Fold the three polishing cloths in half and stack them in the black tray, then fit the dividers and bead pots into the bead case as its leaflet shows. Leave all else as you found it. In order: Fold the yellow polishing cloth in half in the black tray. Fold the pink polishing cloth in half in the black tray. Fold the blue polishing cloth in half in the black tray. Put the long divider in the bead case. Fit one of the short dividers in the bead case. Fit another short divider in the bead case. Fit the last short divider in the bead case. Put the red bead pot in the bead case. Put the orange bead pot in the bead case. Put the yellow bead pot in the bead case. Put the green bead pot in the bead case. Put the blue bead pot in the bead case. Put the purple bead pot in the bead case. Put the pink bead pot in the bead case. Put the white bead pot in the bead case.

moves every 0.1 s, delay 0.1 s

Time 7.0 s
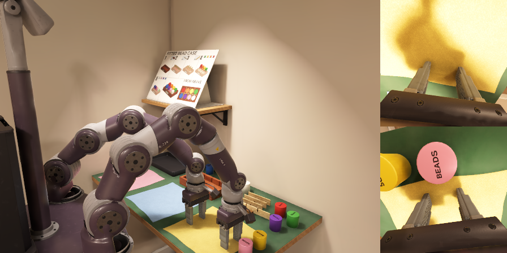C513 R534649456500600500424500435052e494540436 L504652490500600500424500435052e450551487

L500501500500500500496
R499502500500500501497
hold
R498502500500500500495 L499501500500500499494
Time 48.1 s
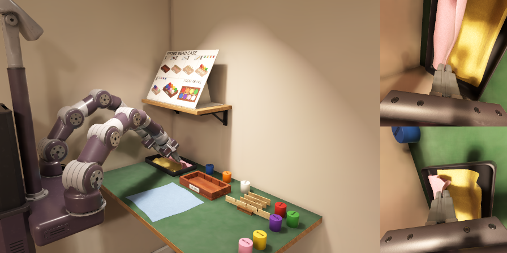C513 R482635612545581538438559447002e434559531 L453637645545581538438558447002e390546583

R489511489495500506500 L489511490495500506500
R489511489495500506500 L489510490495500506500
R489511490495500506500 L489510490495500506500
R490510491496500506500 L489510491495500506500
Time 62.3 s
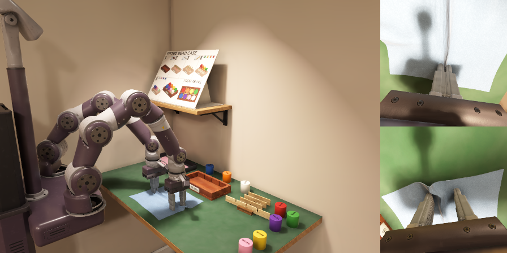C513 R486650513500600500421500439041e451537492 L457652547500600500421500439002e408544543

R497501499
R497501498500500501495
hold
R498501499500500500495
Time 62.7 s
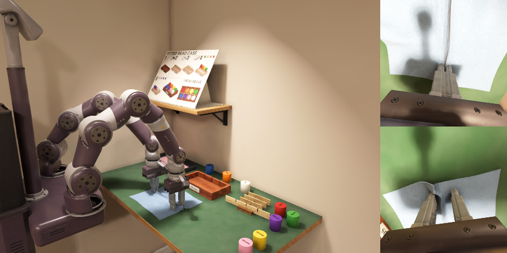C513 R485650513500600500421500439032e451537491 L457652547500600500421500439002e408544543

R497501499
hold
hold
R498500499
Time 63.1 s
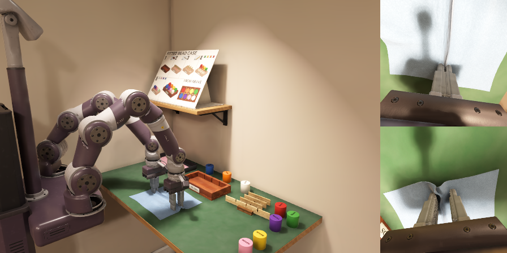C513 R485650513501600501421501439027e451537491 L457652547500600500421500439002e408544543

R499499500499500501494
R500498501
R501498502500500500493
hold
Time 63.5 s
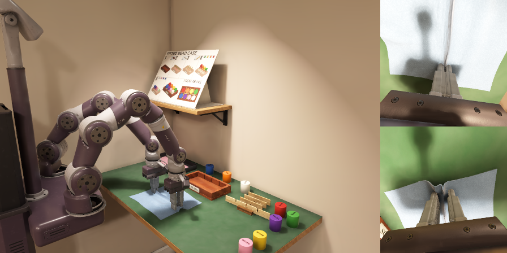C513 R486649513500600500421499439014e451537492 L457652547500600500421500439002e408544543

R500499501
R500499500500500500496
hold
R499499500
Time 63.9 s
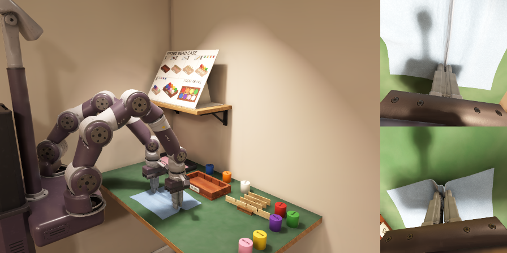C513 R486649513500600500421500439010e451537492 L457652547500600500421500439002e408544543

R499499500500500499497
hold
R499500500500500500503
hold
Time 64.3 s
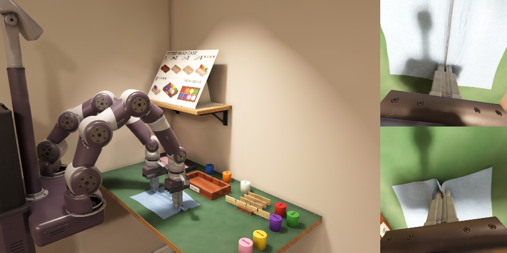C513 R486649513500600500421500439004e451537492 L457652547500600500421500439002e408544543

R499499500500500500495
hold
hold
hold
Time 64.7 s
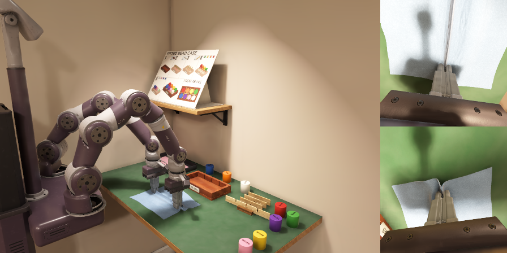C513 R486649513500600500421500439003e451537492 L457652547500600500421500439002e408544543

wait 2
R499496500 L499495500
R499492500501500499500 L499491500
R499488500501500498500 L499486500501500499500
R499486500501500498500 L499483500502499498500
R499485501501499498500 L498482501502499498500
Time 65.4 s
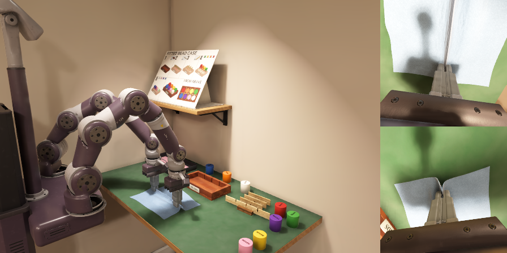C513 R486647513501600501421502439003e449535491 L457649547501600501421501439002e406542543

R500484501502499498500 L498482501501499498500
R500483501502499497500 L499480501502499497500
R500482500503500496500 L499479501503500496500
R499481500503500495500 L499478501504500495500
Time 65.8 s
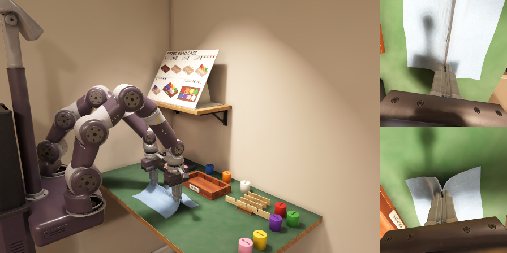C513 R486640514504600504422506438003e445531488 L457641548504600503422505438002e402538542

R499479500504500494500 L499477501505500495500
R499479501505500494500 L498477501505500494500
R499478501505500493500 L498476501505500493500
R499478502505500493500 L498476502506500493500
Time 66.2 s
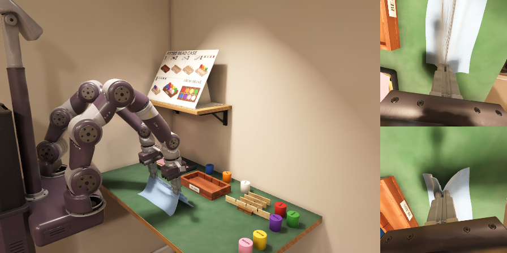C513 R486632514512599510422516439003e438527483 L457632548512599509422515439002e395532540

R498479504505500493500 L498476504506499493500
R498480507506500493500 L497478508506499493500
R496481512506499493500 L495480512506499494500
R494482518505499493500 L492482518506499494500
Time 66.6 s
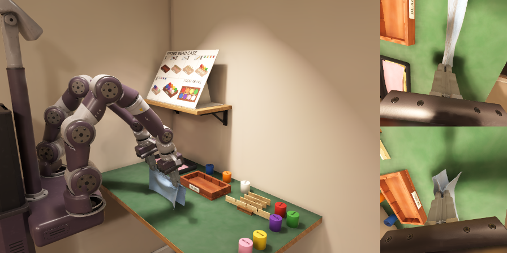C513 R485624516522596518425528441003e430523479 L457622550522596517425528440002e387527539

R492484524505499493500 L490484524506499493500
R491486529505499493500 L489486528506499493500
R490487532506499493500 L489486531506499494500
R490487534506499493500 L489487532506498494500
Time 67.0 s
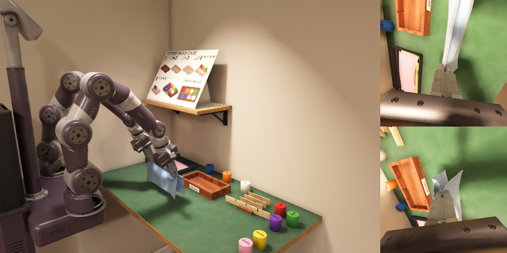C513 R483617525531592525429539442003e424521477 L453616559531592525429540442002e378523540

R490489534506498494500 L489488533506498494500
R491491536505498494500 L489491535505499494500
R492493538504499495500 L491492537505499495500
R492496540504500496500 L492495540505499496500
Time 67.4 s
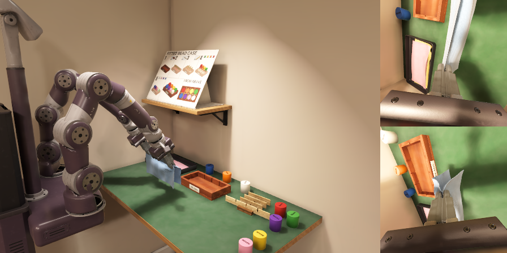C513 R479613539538587532434550444003e421521479 L449611572538587532434550444002e371521543

R493499541504500496500 L493497541504499496500
R494500542504499496500 L493498542504500496500
R494500542503499496500 L494498542504500496500
R494500542503500496500 L494498542504500496500
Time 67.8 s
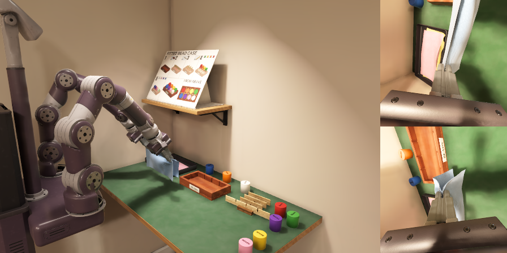C513 R476612556543583537437556447003e422525487 L446610589543582536437557447002e370521547

R494500542504500496500 L494498543504499497500
R494500542504500496500 L494498543504499497500
R495500540503500496500 L495497541504500496500
R497500530503500497500 L496497531503500497500
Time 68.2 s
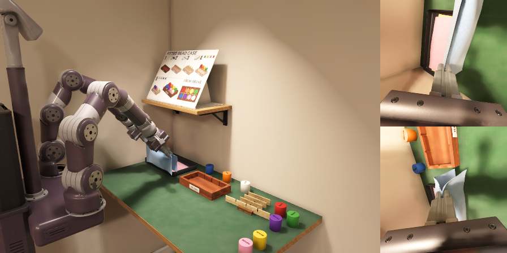C513 R474612573547579540440562449003e423531497 L444611607547579540440562449002e371522553

R498500520502500497500 L498497521502500498500
R498499514 L498497514
R499499513501500498500 L498497514501500499500
R499500513 L499498515501500498500
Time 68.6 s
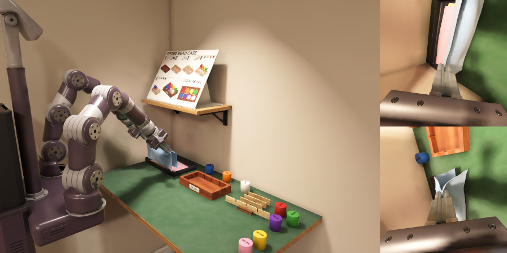C513 R472612584550576542442565451003e423534503 L443611617549576543442565451002e373522558

R501500518502500498500 L500498519501500498500e502505510
R503500525503500498500 L503498526501501497500
R507501530503500497500 L507499532502501496500e502519515
R512501531503500497500 L511500533501502496500e508521514
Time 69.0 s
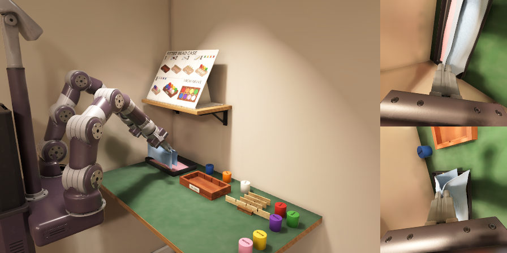C513 R473612592551574544444567452003e424537509 L444610625550574546444568452002e375523562

R516503528502500497500 L513501530500502497500
R518498526503499497500 L518497531499502497500e513514523
R519501525503500497500 L522502534500502498500e517518526
R521502525503500497500 L522503532501501498500e512530519
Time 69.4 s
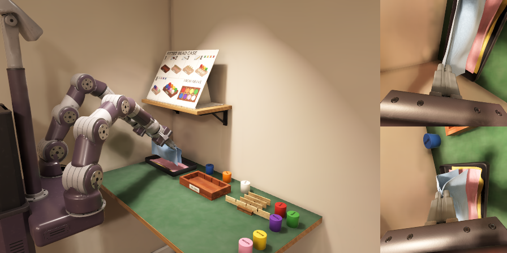C513 R478613604554571546446571454003e427545518 L448611636554570547447572455002e379527569

R520504523 L520501526502500498500e509529513
R518502520502500498500 L518499521e509526510
R516502517502500498500 L517498519500500500500
R515506513e509518513 L515502516e509524509
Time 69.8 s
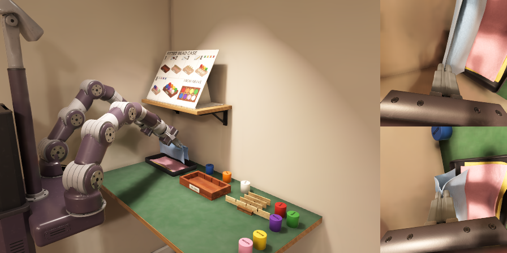C513 R486614615555568547448573456003e432553526 L457613648557567548449575457002e384535577

R514507511 L514504513
R513509509e508522509 L513507510499499501500e506529504
R512505508501500499500 L512502510
R509507504e505518506 L508505506e503527501
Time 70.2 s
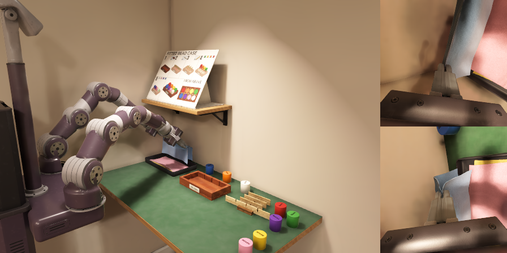C513 R492616621556568548448574457003e435559531 L462615654558565549450576458002e389538582

R506500503 L506498505
Re502509502 Le498521498
L501496500e496517496
R500502497 Le495522495
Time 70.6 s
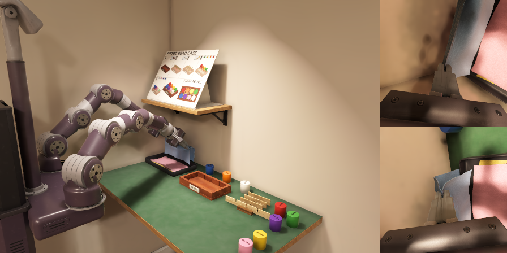C513 R495618623556567548449574457003e437563533 L465617656558565549450576457002e392540584

Le494520494
Le496515496
Le496515496
L499499498501500500500
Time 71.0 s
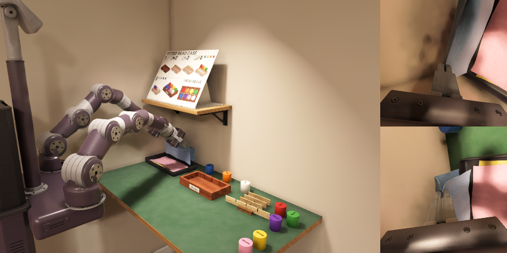C513 R495619623556567548449574457003e437564532 L465617656558565549450576457002e392540585

hold
hold
hold
hold
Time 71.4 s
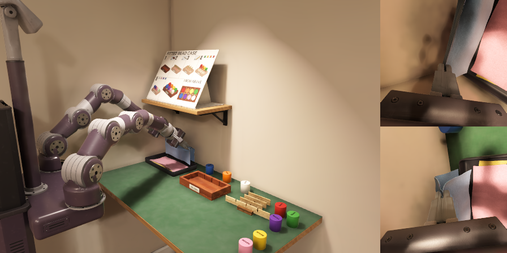C513 R495619623556567548449574457003e437564532 L465617656557565549450576458002e392540584

hold
hold
hold
hold
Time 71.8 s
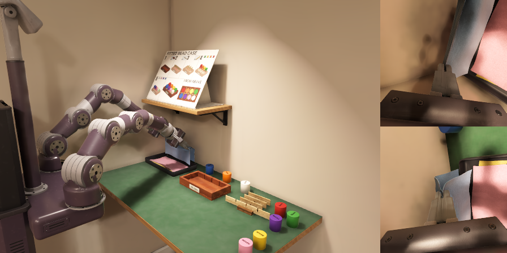C513 R495619623556567548449574457003e437564532 L465617656557565549450576458002e392540584

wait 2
R500500498501499501500
R500502498502499502500 L500499499
R500504498504498503500 L500500500502498501500
R500505498505497504500 L500503500504497504500
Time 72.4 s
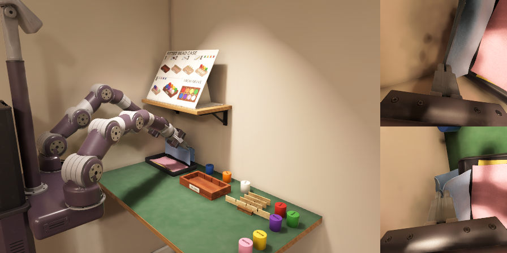C513 R494620623554567550448574457003e437563532 L465617656557565550450576458002e392540584

R500506498505497505500 L501504500505496505500
R500506497504498505500 L500506498505497504500e503514494
R499506497 L497507497503498503500
R498507497500499502500 L496508496501499502500
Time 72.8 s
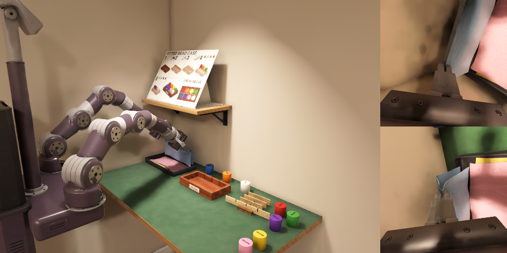C513 R495623622548567556444573460003e439563530 L465621656551566555447575460002e394542583

R497505497499500502500e503497503 L496506496499499502500e502502502
R496509495498500502500e502499503 L495509495498500502500
R495509494497500502500 L493510494498500502500
R493509493497500502500 L491511492498500502500
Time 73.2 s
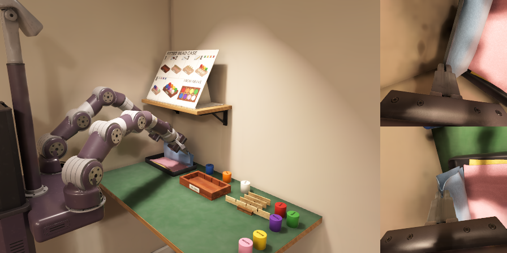C513 R493626621546570555443570458003e439562530 L464624655549569554445572458002e395543583

R492508492497500502500 L490511491497500502500
R492508491497500502500 L490511490497500502500
R492508491497500503500 L490511490497500503500
R492508492496500503500 L489511490497500503500
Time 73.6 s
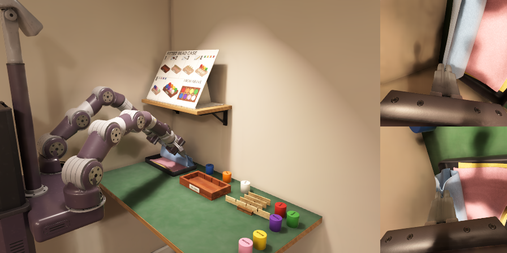C513 R490630619543574552441567455003e439562530 L460629651546572551443569455002e394543583

R491508492496501502500 L489511490497500503500
R491508492496501502500 L489511490496501503500
R493506492497500502500 L491509491496501502500e501497504
R494505493497500502500 L492508492496500502500
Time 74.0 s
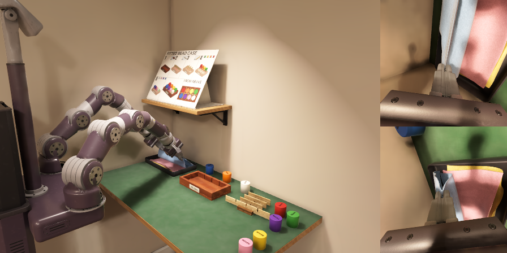C513 R487633616541578548438562452003e438561530 L456634648544576547440564452002e394542583

R494505494497500503500 L493507493497500503500
R493508493495501503500 L491510492496500504500
R492506492494501504500e499505502 L491509491494501504500e499502503
R491506491494500504500 L490510490492501505500e498505503
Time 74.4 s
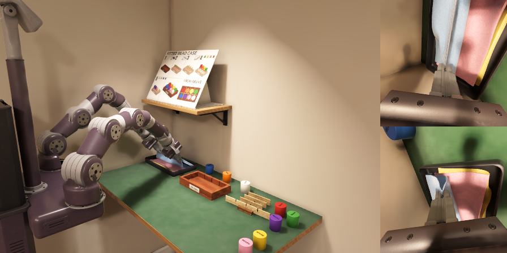C513 R484636614538582543436557449003e438560531 L453637645541580544438560449002e394541584

R490509490494500504500 L488514487491501505500
R491508490493501504500 L488511484489502505500
R490506490493501504500 L490506485490503504500
R491506491494500504500 L491508489493502504500
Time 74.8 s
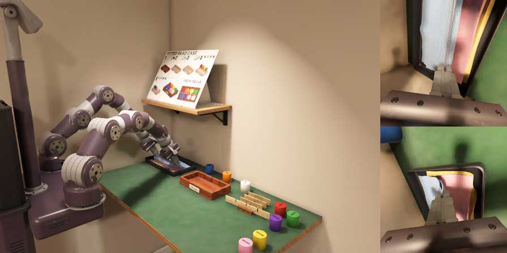C513 R480640610533588535432548444003e437562531 L449642641536587535434550444002e393542585

R494504493495500503500 L493506493495501503500
R497502496 L495503496
R498500498
hold
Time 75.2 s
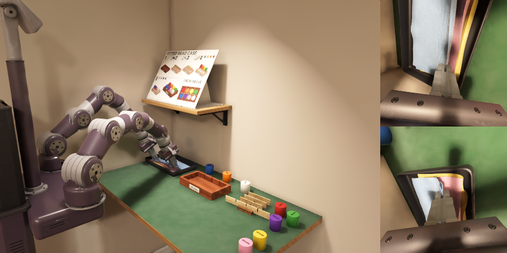C513 R478642609530591530431542442003e437563532 L446644639534590529432545442002e393542586

hold
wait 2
R501499498 L500499499
R501499497 L500499498
hold
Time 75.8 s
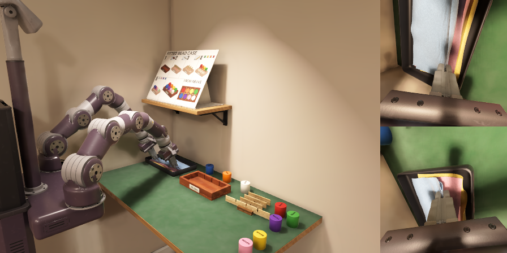C513 R478642608530591530431542442003e437563532 L446644639534589529432545442002e393542586

hold
hold
R500498499500500500511 L500498500500500500512
R501497499500500500518 L500496500500500500518
R501494499 L500494499
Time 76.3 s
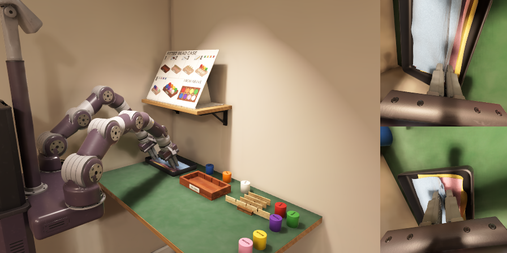C513 R478642608530591530431542442021e437563532 L446644639534589529432545442019e393542586

R500491499 L499491498500500501500
R498488497499500501500 L498488497498500502500
R496485494497500503500 L496486495497500504503
R493481490496500504500 L493482492495500506500
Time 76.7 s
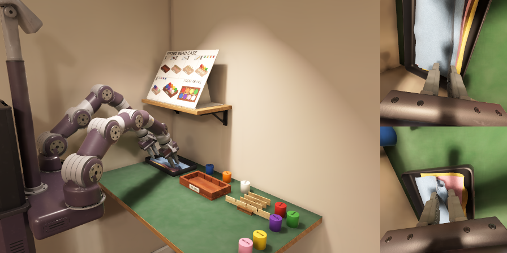C513 R478638608529591529430541441021e437561532 L446640639532591527431542441023e392541585

R491478485495500505503 L491480489494501507500
R490479477495500506500 L488481487493501508500
R490481471494500506500 L486485484493502508504
R490485466494500506500 L484490482493502508500
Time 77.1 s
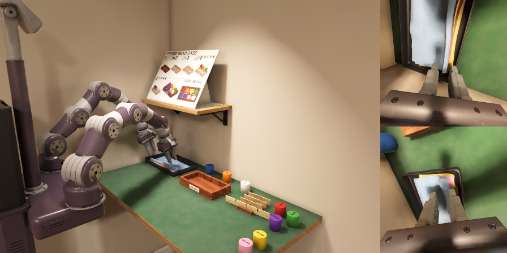C513 R475630600522595523428532439024e436554528 L442633635523595519427530439027e390537583

R491487462494500506500 L484492481494503508500
R497490460495500505500 L484494481495504506500
R504493458495500505500 L484496481496505505500
R511496456496499504500 L485497482497507504500
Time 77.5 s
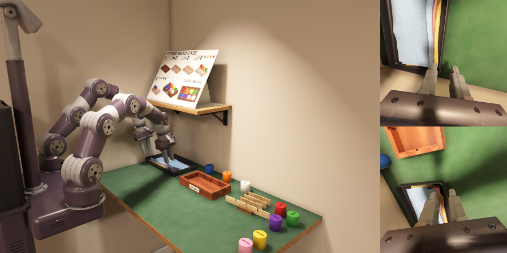C513 R472626585516598516426522437024e436544520 L435630627515598510421518441027e388533580

R516498455496499503500 L486498483498508503500
R519498455497499503500 L486499483499508503500
R520499454497499503500 L485499484499508503500
R521499454497498502500 L485499484499508502500
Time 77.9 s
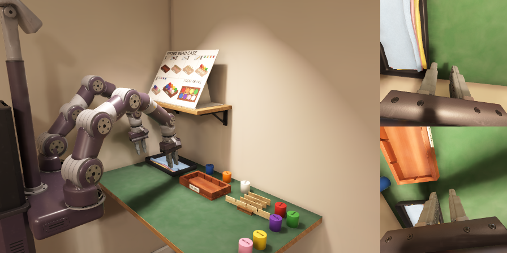C513 R479625567511599512426516435024e439538511 L429630620511599506414513450027e385529577

R521500454497498502500 L485499484499508502500
R521500455496499502500 L486498484499508502500
R521500455496499503497 L486499484499508502500
R522499455497499503500 L486499484499508502500
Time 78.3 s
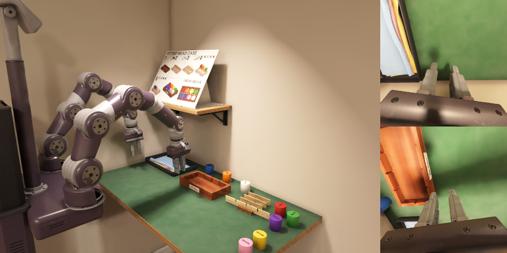C513 R488625549507599508427510432022e443534502 L424630614510599504409510460027e382526574

R522500454497499502500 L485499484499508503500
R521500454497499502500 L485499484499509503500
R521500455497498502500 L485499484499509502500
R521499455497498502500 L486499484499508502500
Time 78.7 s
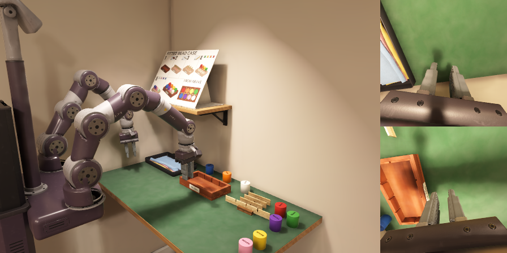C513 R497625531503600504428505431021e448533495 L418630607507600502404507472027e380523571

R520499456497499502500 L486499485499507502500
R516500464497499502500 L489499488499506502500
R511500475 L492499491499505502500
R506500487 L495499495
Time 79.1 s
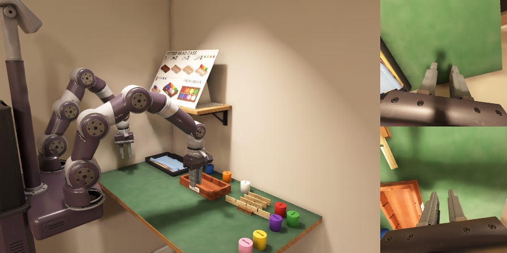C513 R505625515500600501429501429021e452533488 L413629602504600500402504481027e377521568

R502499495
hold
hold
hold
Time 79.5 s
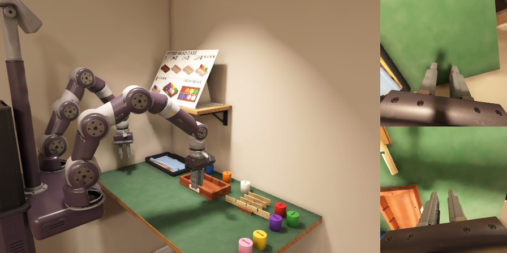C513 R506625513500600501429500429021e453533487 L412629601503600499402503483027e377520567

hold
hold
R499500500
hold
hold
R499499500
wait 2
L498499500 B501499500
